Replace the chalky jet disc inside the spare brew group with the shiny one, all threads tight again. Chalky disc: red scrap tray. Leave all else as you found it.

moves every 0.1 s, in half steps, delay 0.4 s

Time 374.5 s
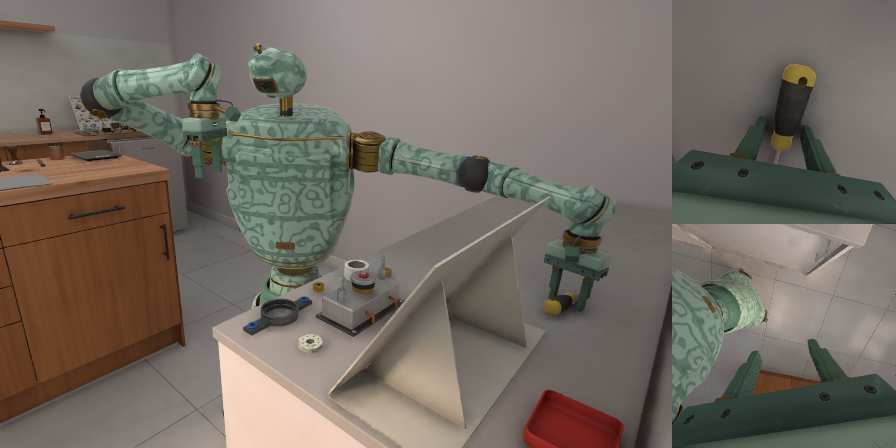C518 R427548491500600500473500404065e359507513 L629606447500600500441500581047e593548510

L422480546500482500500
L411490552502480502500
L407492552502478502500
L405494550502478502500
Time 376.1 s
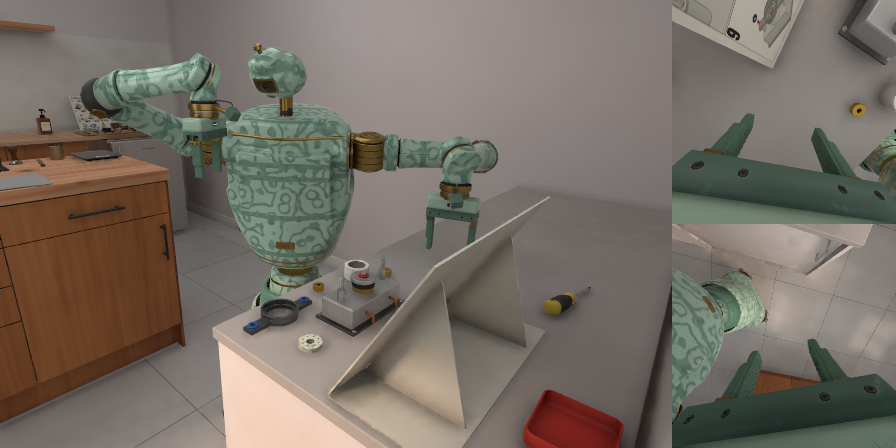C518 R427548491500600500473500404065e359507513 L566588473501600499411501545080e603542534

L391502514502482502500
L395502513500482502500
L407506514500482502500
L423510512500486502500
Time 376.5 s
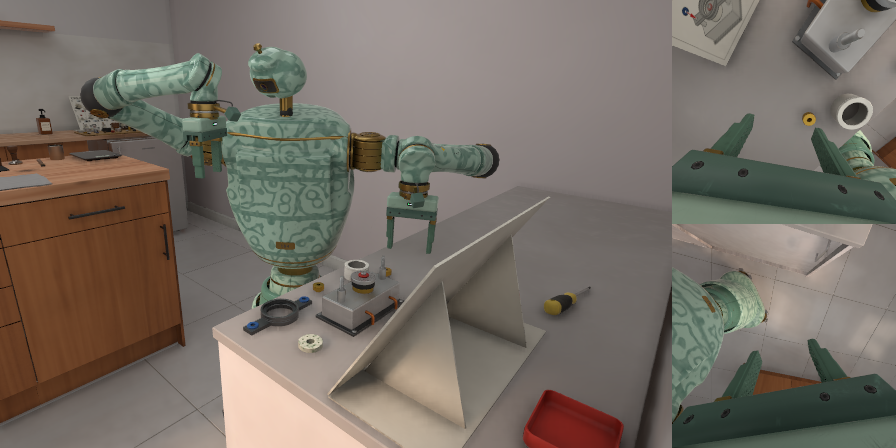C518 R427548491500600500473500404065e359507513 L543588476501600499405501532080e599542520

L452516507500492502500
L478520504
L494514503
L500504500500500502500
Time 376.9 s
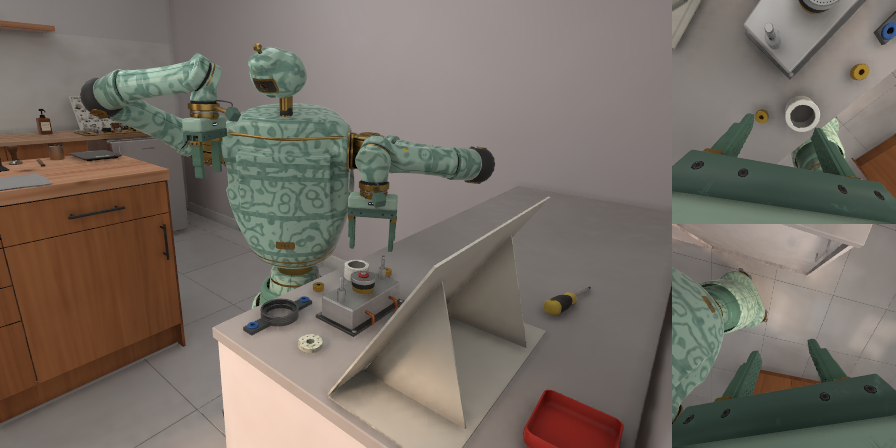C518 R427548491500600500473500404065e359507513 L522589479501600500402501519080e588542503

hold
hold
hold
hold
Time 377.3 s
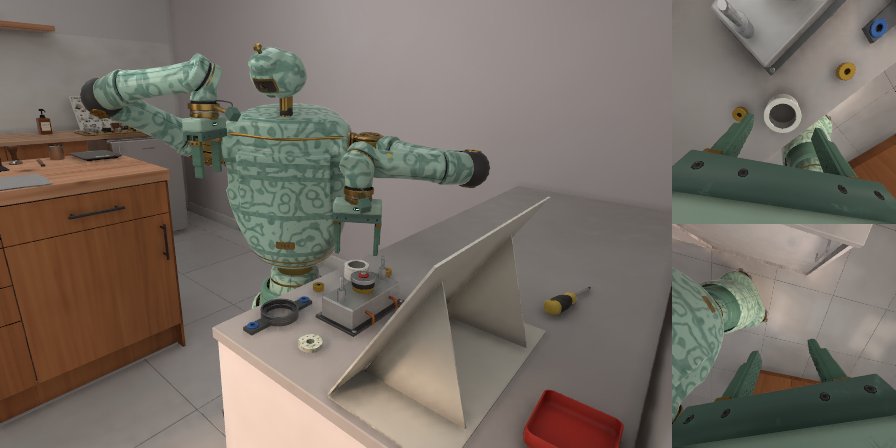C518 R427548491500600500473500404065e359507513 L516593479501600500401501515080e584543498

hold
hold
L502500500
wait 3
L500518502
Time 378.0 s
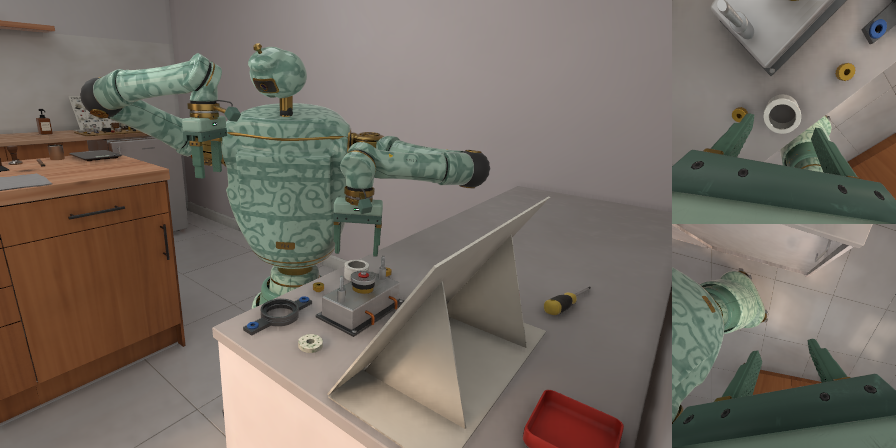C518 R427548491500600500473500404065e359507513 L516593479500600500401500515080e585543498

L502536500
L504544500
L504542498
L502534500
L500526500
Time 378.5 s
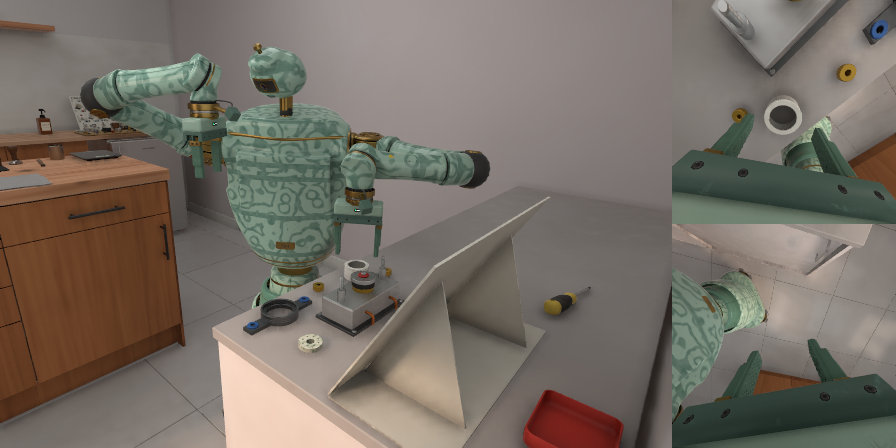C518 R427548492500600500473500404065e359507513 L516594479500600500401500515080e585544499

hold
hold
L500500502
L500500502500500500493
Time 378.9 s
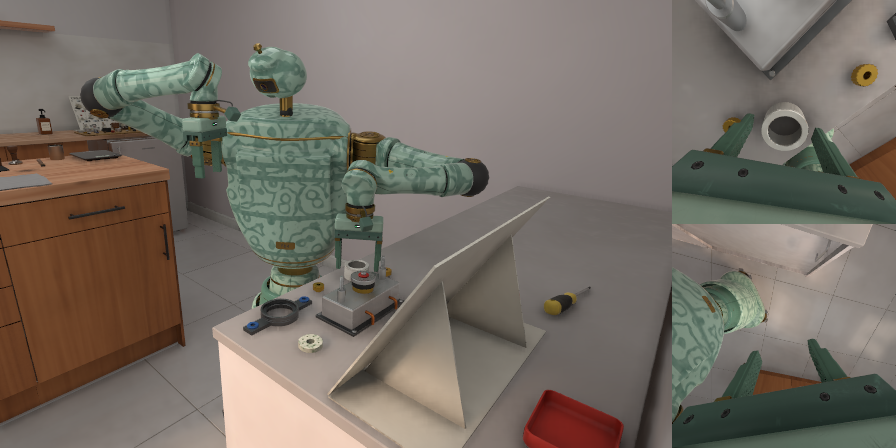C518 R427548491500600500473500404065e359507513 L516603479500600500401500515080e585549499

hold
L500498500500500500493
hold
L500498502500500500493
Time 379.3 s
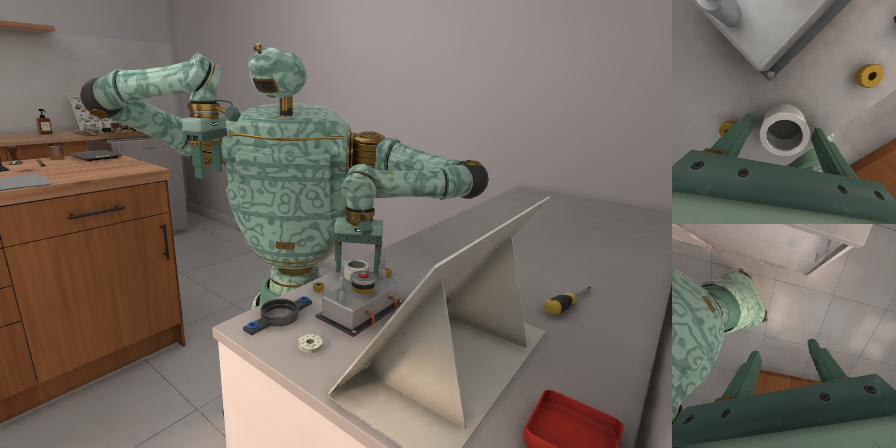C518 R427548491500600500473500404065e359507513 L516605479500600500401500515080e585550500

hold
L500500502500500500493
L500500500
L500500500500500500493
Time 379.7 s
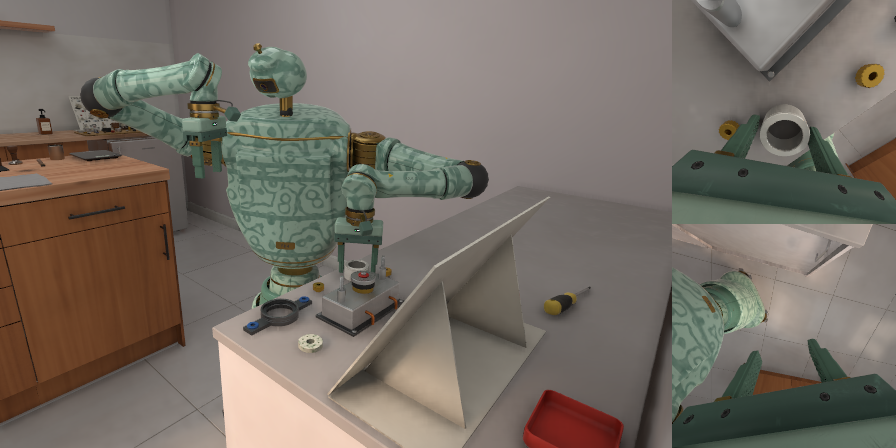C518 R427548491500600500473500404065e359507513 L516605479500600500401500515066e585550500

hold
hold
hold
L500478502
L500452502
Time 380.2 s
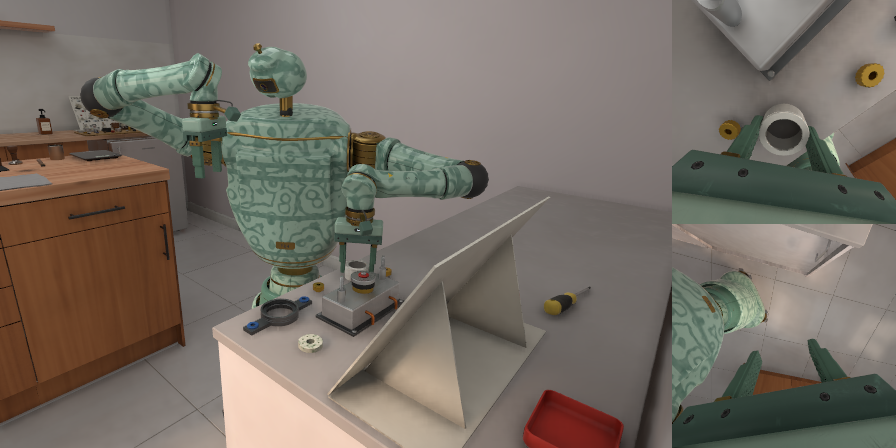C518 R427548491500600500473500404065e359507513 L516605479500600500401500515058e585550500

L500422500
L498404500
L498396500
L500398496
L499418474
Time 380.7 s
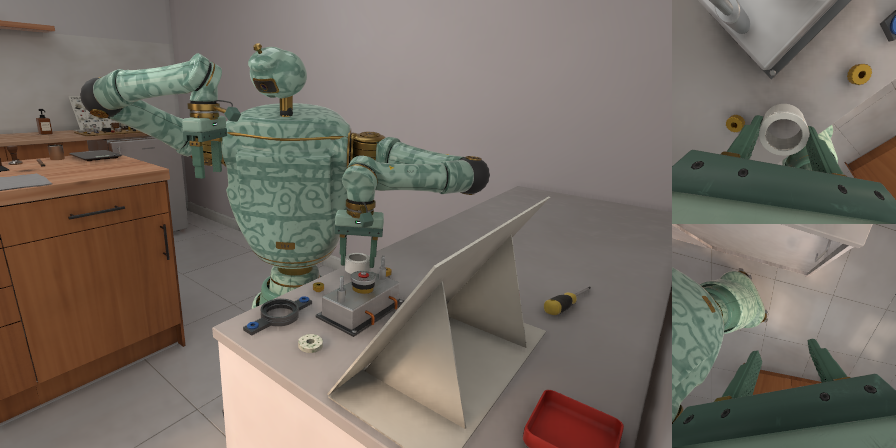C518 R427548491500600500473500404065e359507513 L516598479500600500401500515058e585547499

L499446448
L500472420
L500490401
L499500396
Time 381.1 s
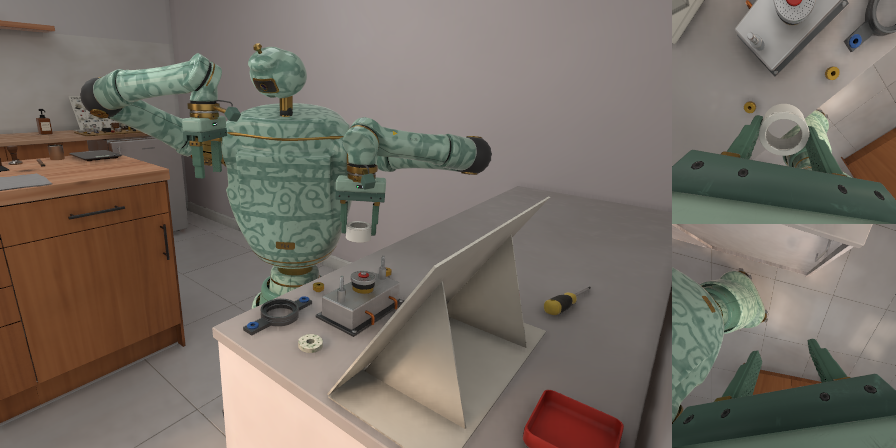C518 R427548492500600500473500404065e359507513 L516577478500600500401500515058e584535499

L499502396e458518462
L498506410
L498512426
L499522452
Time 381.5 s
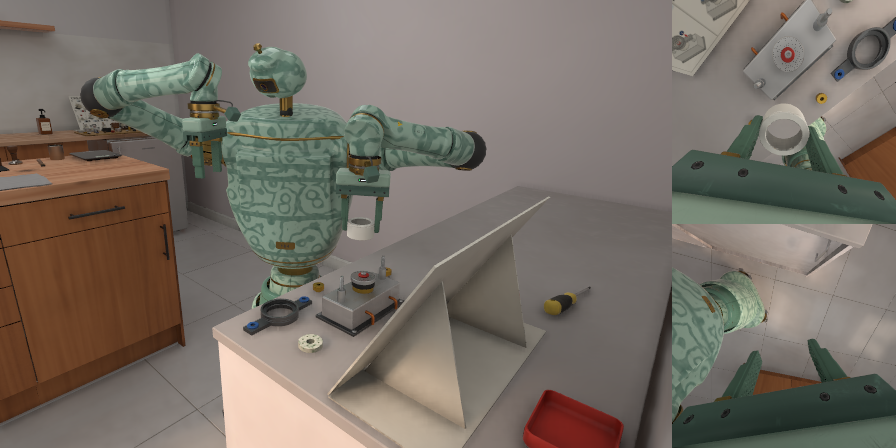C518 R427548491500600500473500404065e359507513 L516572460500600501401500515058e579531494

L499532476
L501534490
L502528498
L500516502
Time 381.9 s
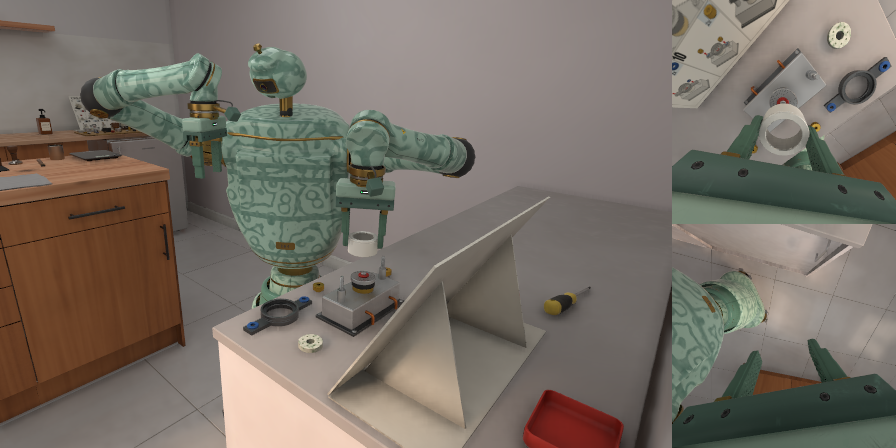C518 R427548491500600500473500404065e359507513 L516574442500600501401500515058e570534487

L500506502
hold
hold
hold
